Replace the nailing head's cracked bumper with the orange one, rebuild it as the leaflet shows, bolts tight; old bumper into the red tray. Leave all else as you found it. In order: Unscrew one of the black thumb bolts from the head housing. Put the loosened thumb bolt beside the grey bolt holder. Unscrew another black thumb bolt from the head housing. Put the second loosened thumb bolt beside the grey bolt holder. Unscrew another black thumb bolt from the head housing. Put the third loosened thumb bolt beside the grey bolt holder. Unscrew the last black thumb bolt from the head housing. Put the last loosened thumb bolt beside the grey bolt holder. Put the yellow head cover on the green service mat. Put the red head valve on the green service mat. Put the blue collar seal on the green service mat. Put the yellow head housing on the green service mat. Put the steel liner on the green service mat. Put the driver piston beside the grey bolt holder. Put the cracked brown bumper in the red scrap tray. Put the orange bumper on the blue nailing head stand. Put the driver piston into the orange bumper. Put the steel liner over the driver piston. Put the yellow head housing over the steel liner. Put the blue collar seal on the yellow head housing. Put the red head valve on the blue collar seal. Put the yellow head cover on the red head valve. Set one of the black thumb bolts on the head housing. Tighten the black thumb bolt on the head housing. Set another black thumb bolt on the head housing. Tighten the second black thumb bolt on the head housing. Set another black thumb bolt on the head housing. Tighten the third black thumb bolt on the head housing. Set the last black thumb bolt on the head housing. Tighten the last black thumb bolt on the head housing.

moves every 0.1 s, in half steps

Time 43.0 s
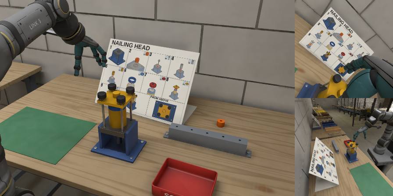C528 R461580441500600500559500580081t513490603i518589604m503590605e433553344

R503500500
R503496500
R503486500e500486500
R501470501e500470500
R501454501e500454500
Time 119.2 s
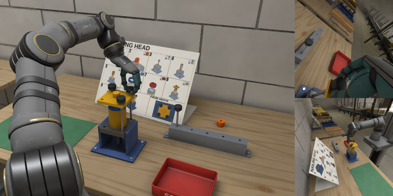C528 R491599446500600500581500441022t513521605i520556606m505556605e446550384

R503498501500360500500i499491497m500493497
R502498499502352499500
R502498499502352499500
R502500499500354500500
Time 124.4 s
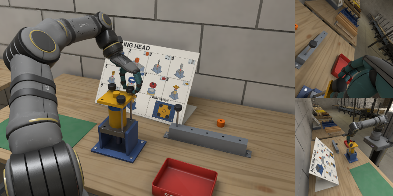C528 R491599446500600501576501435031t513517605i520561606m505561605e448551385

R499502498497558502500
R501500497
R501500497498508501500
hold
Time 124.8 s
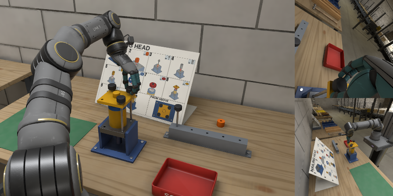C528 R491599446500600500557500418031t513517605i520561606m505561605e456557390

hold
Rt500504500i500496500m500497500
R500498500500496500500t500506500i500494500m500495500
R500498500500492500500
R502498499500484500500t500502500i500494500m500495500
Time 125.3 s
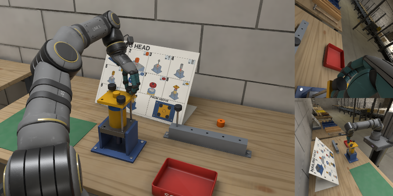C528 R491599446500600500558500419024t513521605i520557606m505557605e456557390

R502500499500462500500t500499500i500499500m500495500
R502500499500436500500t500506499i499496499m500498499
R500498500500404500500t501514497i499494498m500497498
R501498502500376500500t501519495i499491497m500494497
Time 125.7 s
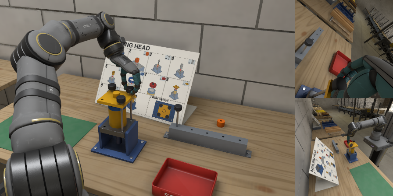C528 R491599446500600500581500441022t513522605i520556606m505556605e447550384

R503498501500360500500t501517495
R502498499502352499500t502517495i499490497m500492497e484396387
R502498499502352499500
R502500499502354499500
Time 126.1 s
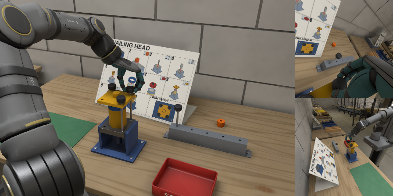C528 R491599446500600500598500522020t513522605i521555605m505555605e443532366

R500500500500364500500
R500500500500372500500
R500500500501384502500
R500500500501394502500
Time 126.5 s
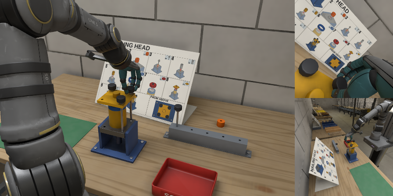C528 R491599446500600499553501585020t513523604i521556605m505556605e459521354

R500498500501402502500
R500498500500402500500
R500498500501394502500
R500498500502386503500
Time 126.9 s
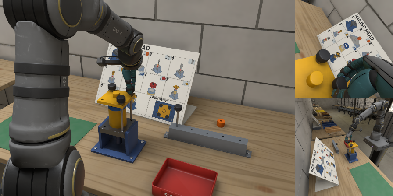C528 R491599446502600499497502600020t513523604i521556606m505556605e470521353

R498498501500374504500
R498498501500364504500
R498498501500356504500
R500498500500352504500
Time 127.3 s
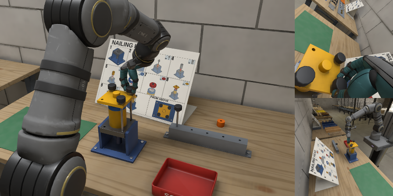C528 R491599446501600499427501568020t512522605i521555605m505556605e480528364

R500498500501352502500e548598600
R500498500501356502500
R499498498499372503500
R501500497498394501500
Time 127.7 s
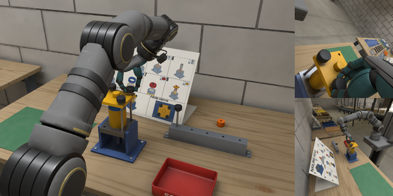C528 R491599446500600501401500489020t513522605i521555605m505555605e487545380

R501500497498432501500
hold
R501498497500490500500
hold
